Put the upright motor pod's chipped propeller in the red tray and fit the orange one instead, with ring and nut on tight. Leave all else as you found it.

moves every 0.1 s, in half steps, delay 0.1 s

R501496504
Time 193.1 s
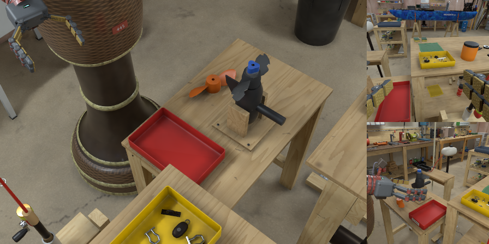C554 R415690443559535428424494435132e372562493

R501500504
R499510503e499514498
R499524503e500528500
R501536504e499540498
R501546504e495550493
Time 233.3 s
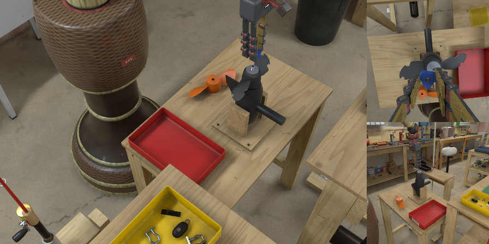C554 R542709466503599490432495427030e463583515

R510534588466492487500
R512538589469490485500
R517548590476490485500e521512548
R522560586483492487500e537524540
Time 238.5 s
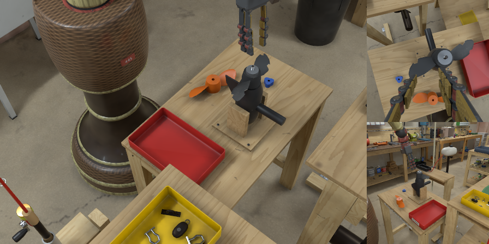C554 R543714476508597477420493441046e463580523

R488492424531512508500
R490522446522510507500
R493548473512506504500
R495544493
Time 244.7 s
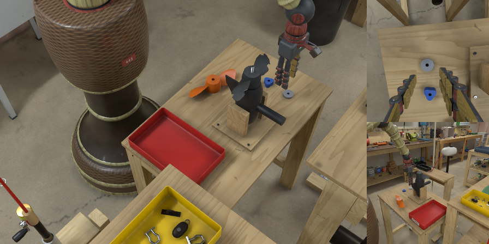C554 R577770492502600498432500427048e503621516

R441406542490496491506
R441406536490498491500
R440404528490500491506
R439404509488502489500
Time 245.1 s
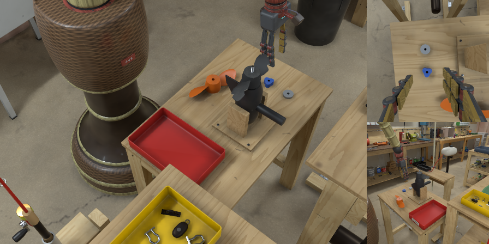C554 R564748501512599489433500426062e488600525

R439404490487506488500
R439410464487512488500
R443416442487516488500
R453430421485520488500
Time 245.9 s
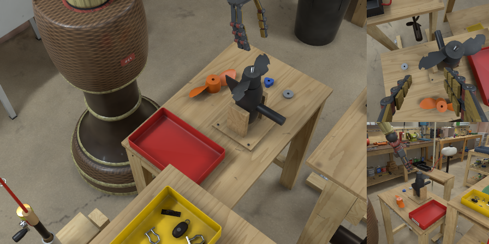C554 R543716482525591468420500440067e456578529

R484504406489518493500
R494532430
R502552457496506499500
R505550479
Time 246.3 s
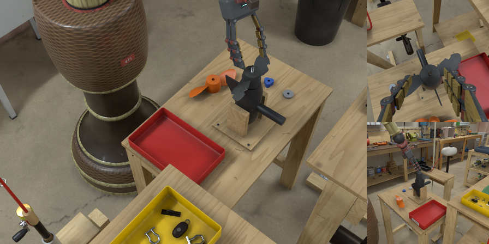C554 R540717463525588460414501449067e456581523

R501534491
R499512496497500499500
R496500499
hold
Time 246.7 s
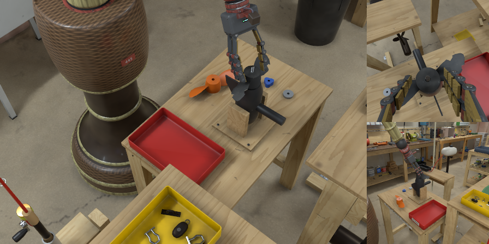C554 R541725460524588458413500450067e460586520

R497498499500500500460
R499500498500500500460
R498498501500500500460
R496498501
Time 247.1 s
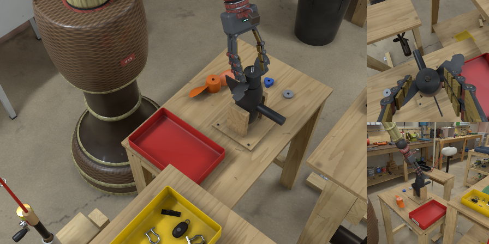C554 R541725460524588458413500450066e461586520

R496496501500500500460
R496496499500500500460
R497496499500500500490
R498496501499500498490
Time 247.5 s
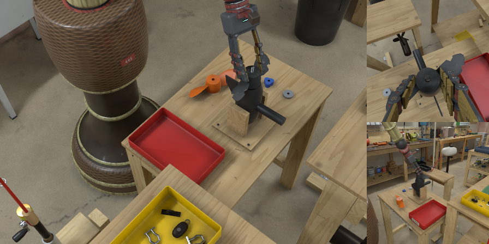C554 R541725460524588458413500450051e461586520

R496496501499500498490
R496496501
hold
hold
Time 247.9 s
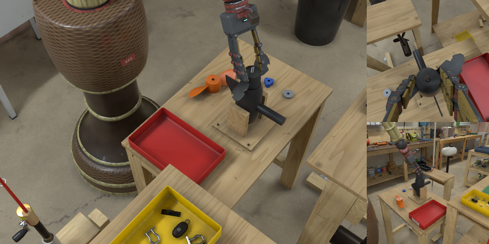C554 R540725460524587458413500450050e460586521

hold
hold
R497474499
R497450499
R496432501
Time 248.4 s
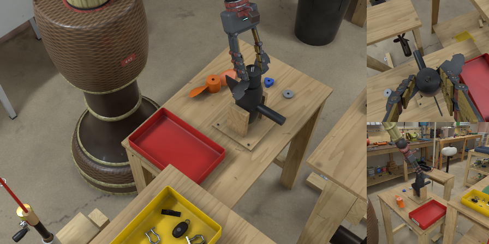C554 R541722460524587458413500450050e460586521

R494430502
R496428501
R494432500501502502500
R477448500503510501500
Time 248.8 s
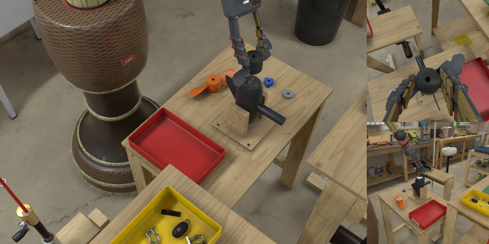C554 R540708460524587458413500450050e454578524

R454472501503518501500
R430506501502528499500
R416534502503534501500
R413550499503536501500
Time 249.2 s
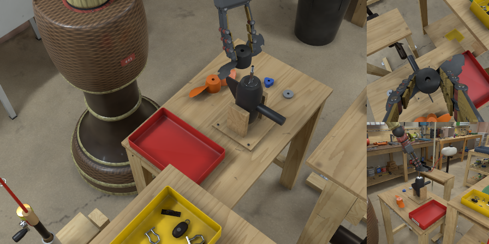C554 R530706461517588456406501465050e448575527

R421550492503538501500
R425550486503538501500
R429546480503538501500
R434544476501538502500
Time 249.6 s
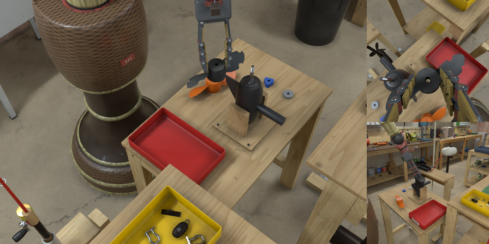C554 R513717458504589455400500491050e448578525

R438542473500538500500
R442544467498538501500
R446542462498536501500
R449542457498536501500
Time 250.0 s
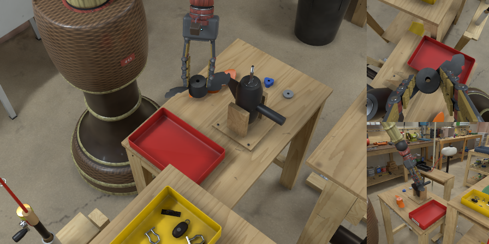C554 R501727452491589456402500519050e451583519

R452540453498538501500
R454540448496538501500
R455542446496536501500
R460552446496534501500
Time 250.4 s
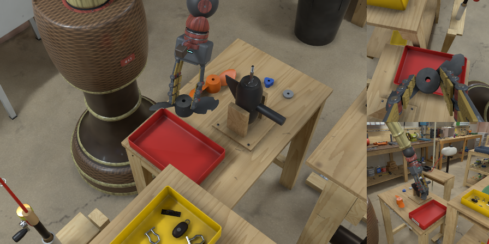C554 R491737441479589459411500545050e456590510

R464564453496530501500
R476574468496520501500
R486576484498510501500
R494558496
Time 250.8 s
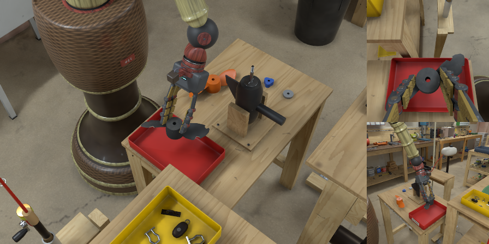C554 R485752432470588462421499562050e463601498

R496538501499500498500
R501514502
R497504503
hold
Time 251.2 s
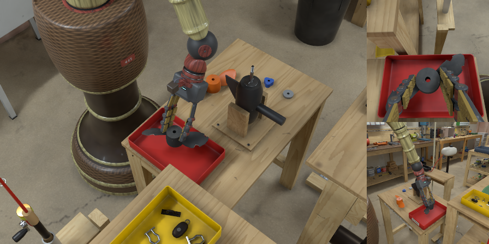C554 R485759432470588462422500562050e466608495

hold
R494516502
R491536505
R491554505
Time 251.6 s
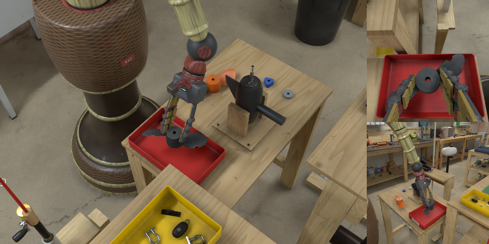C554 R485762433470588463422500562050e466609494

R494556502
R494554502
R496542501
R498530501
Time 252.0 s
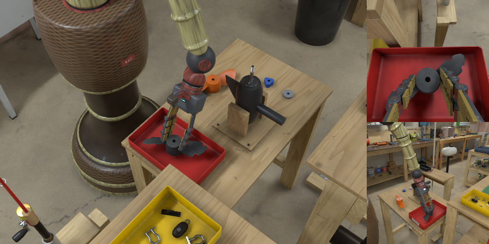C554 R484774433470588463422500562050e470618491

R499518503500500500517
R498506501
hold
hold
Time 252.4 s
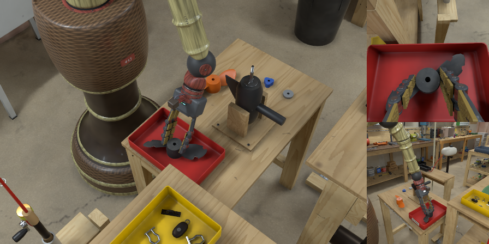C554 R484777433470587462422500562050e471622490

hold
hold
hold
hold
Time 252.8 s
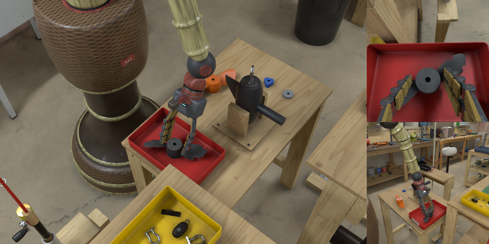C554 R484778433470588462422500562068e471622489

hold
hold
R499476504
R503452508
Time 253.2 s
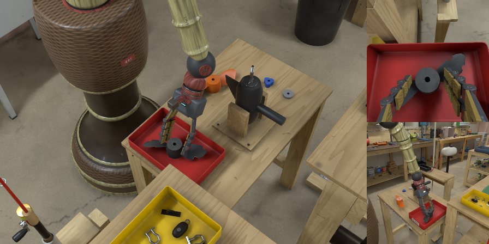C554 R484778433470588463422500562068e471622489

R507430513499498498500
R509426525500496500500
R519436548500490500500
R527454575502484499500
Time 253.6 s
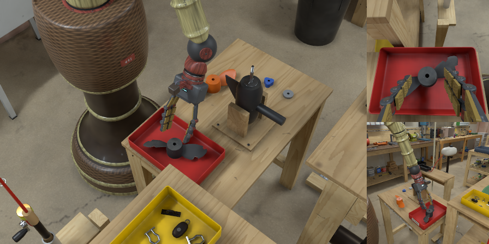C554 R486764437471588461420500560068e468612495

R533466592502478499500
R535472598503474501500
R535476598503472501500
R535478598502472499500
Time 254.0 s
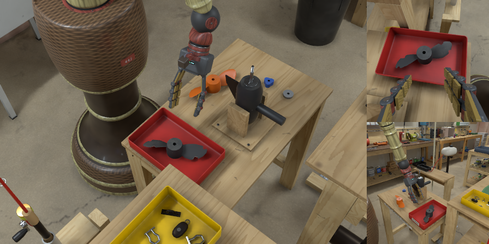C554 R494757457478588458411500546068e468604509

R535478598502472499500
R533476599504470499500
R535476598504470499500
R535476600502470499500
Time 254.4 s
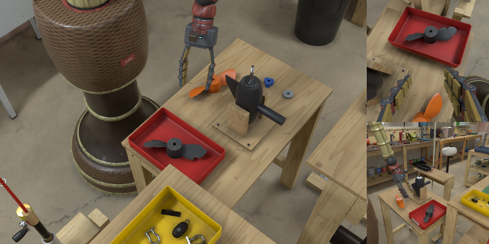C554 R501753477488588454403500526068e467598523

R537476599503468501500
R536478597504466501500
R536490596504466499500
R532506586504470499500
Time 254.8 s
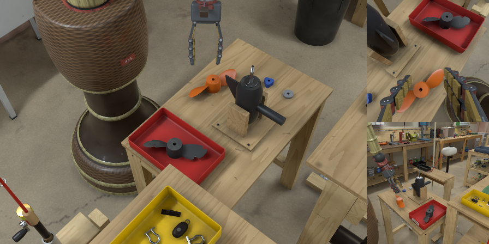C554 R509748498499589453400500502068e464593536

R524536551502480499500
R513562512502488499500
R504562492
R500540489
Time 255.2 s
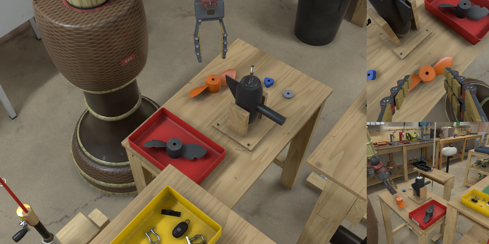C554 R514757507505589454401500489068e468598541

R498516494
hold
hold
hold
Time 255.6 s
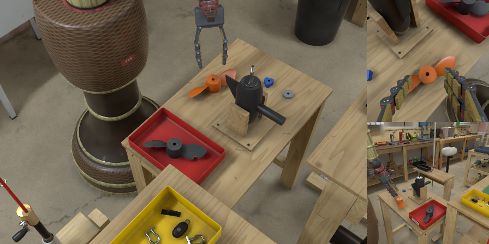C554 R514761506505589455401500489068e471602540

hold
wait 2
R497498499
hold
hold
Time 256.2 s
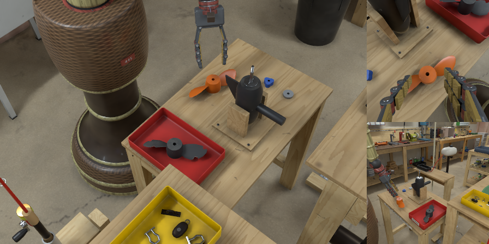C554 R514761506505589455401500489068e471603540

hold
R500524494
R504550486
R503564480
R503560480500500500500
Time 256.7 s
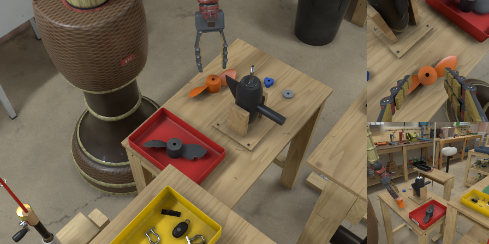C554 R515767504505589455401500489068e474607539

R499548485
R497532492
R495514498
hold
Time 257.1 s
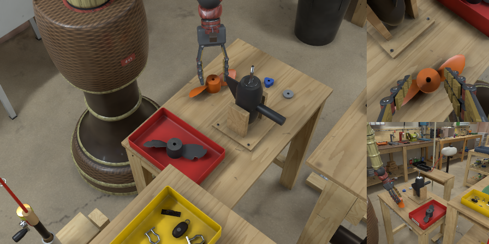C554 R515778501504589455401499489068e479617536

R498496501
R498496501500500500460
R498498501500500500460
R498498501500500500460
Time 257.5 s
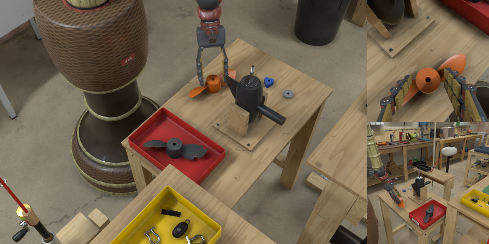C554 R515778501505589455401500489068e479617536

hold
R497496499500500500460
R496496499500500500460
R497496499500500500460
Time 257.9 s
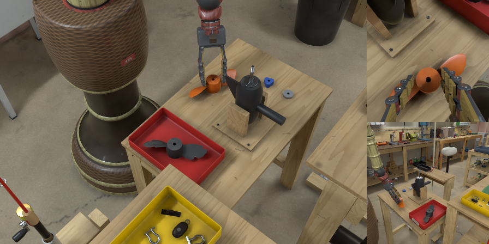C554 R516779501505589455401500489052e479618536

R498496501499500498490
R498496501499500498490
R496496501500500500490
hold
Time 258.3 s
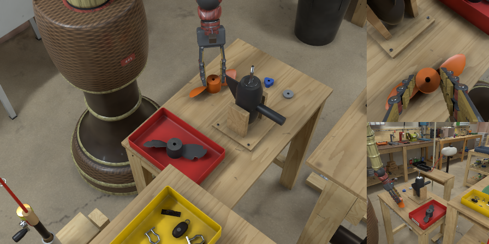C554 R515778501505589455401500489050e479618536

hold
hold
hold
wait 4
R498474501e487484500
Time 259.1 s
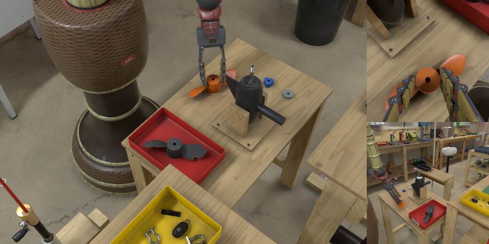C554 R515779501505589455401500489050e479617536

R498448501e475464502
R499426498
R501418496502496499500
R506410487503490501500
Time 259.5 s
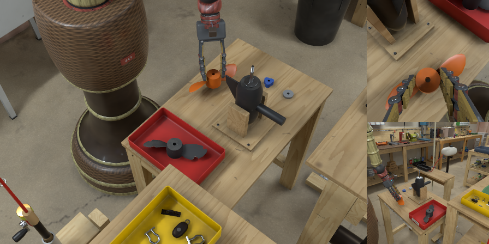C554 R516770501505589455401500489050e474610537

R514400478501486502500
R517396471501482502500
R518398468500480500500
R522400465500480500500
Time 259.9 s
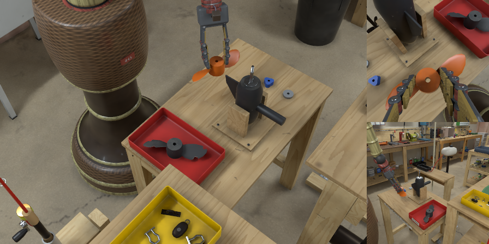C554 R518750497509590457402500479050e465595535

R523402462500482500500
R526406459500482500500
R525410457500482500500
R527414457497480499500
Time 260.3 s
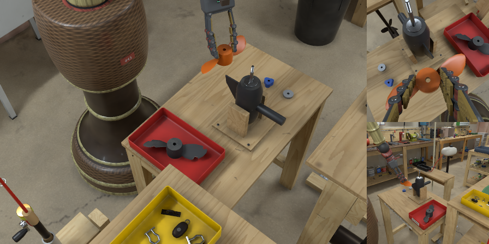C554 R523730489515590459406500465050e455581533

R528416454497482499500
R526420455497482499500
R527426457497484499500
R518446468497488499500
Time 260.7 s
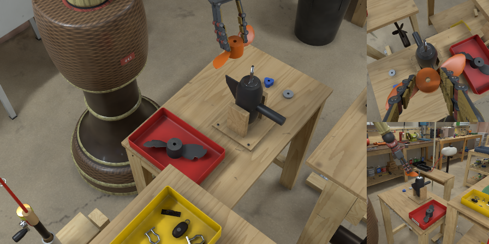C554 R530713479521590461412501453050e449573531

R510464481497492499500
R502482493
hold
hold
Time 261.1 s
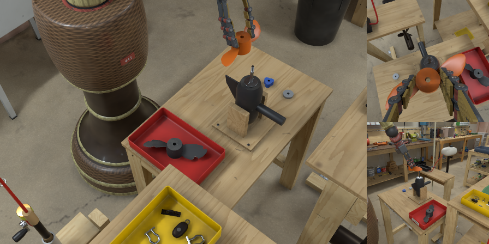C554 R533705475524589462415500447050e446570530

R504496486
R511496471
R518500460500502500500
R522500454
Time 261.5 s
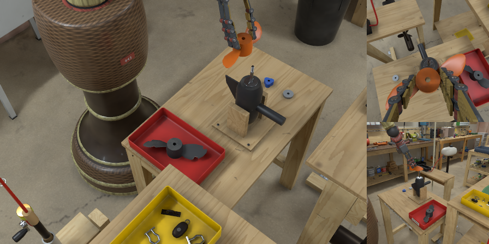C554 R534705473524589462415500447050e448571529

R520500455
R518498460
R511498471
R506500481
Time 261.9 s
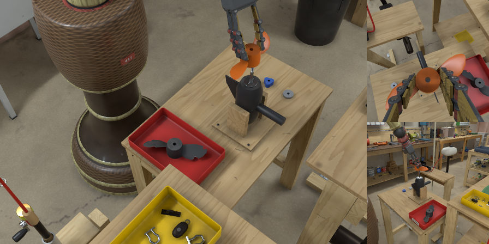C554 R539707462523589462415500448050e453574524

R499502492
R497504499
hold
hold
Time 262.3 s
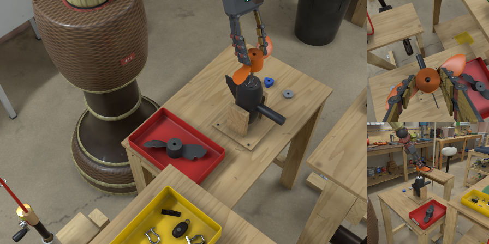C554 R540708460524589461414500448050e455575522

hold
R498500501
R498504501
R498508501
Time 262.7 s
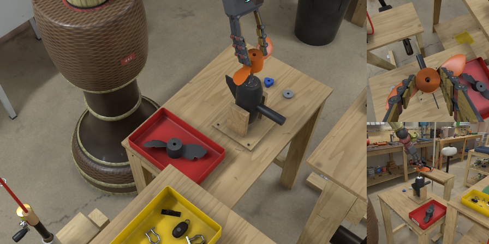C554 R541709460524589461415500448050e455575522

R498510501
R496506501
hold
hold
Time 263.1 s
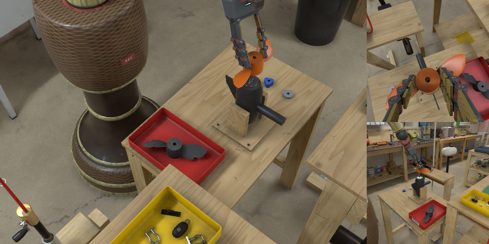C554 R541711460524589461415500448050e457576521

R496496499
hold
hold
R496496499
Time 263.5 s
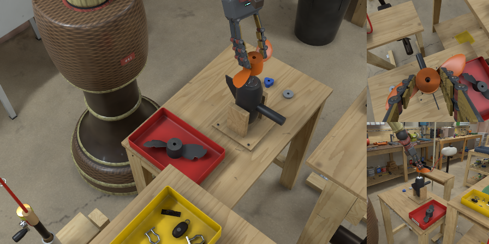C554 R541711460524589461415500448050e457576521

hold
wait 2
R498516501
R498536501
R497548499
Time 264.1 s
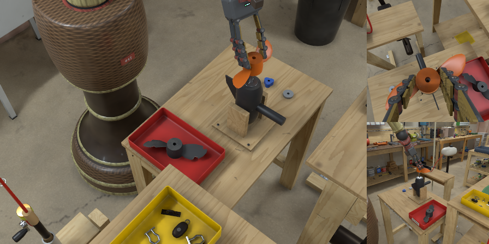C554 R540711460524589461415500448050e457577521

R497544499
R496536499
R496528499
R496520499500502500500
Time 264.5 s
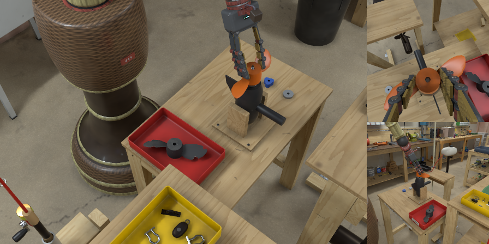C554 R541722460524589461415500448050e462582518

R496514499
R495506498
R495502498500500500500
hold
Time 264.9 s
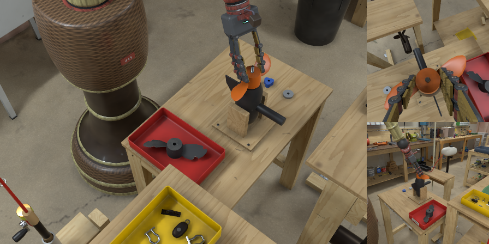C554 R541725460523589461414500449050e464584518

hold
R495502498500500500516
hold
hold
hold
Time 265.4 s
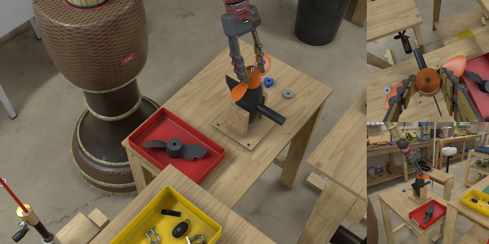C554 R541726460524589461414500449051e463584518

hold
R497496503
hold
hold
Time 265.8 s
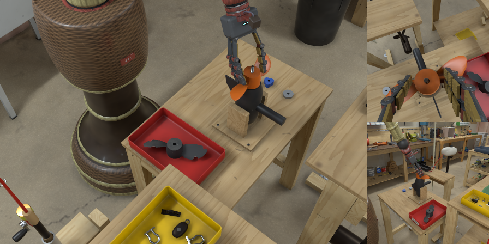C554 R540726459524589461414500449066e464584518

hold
hold
R495474504
R494450506
R495430515
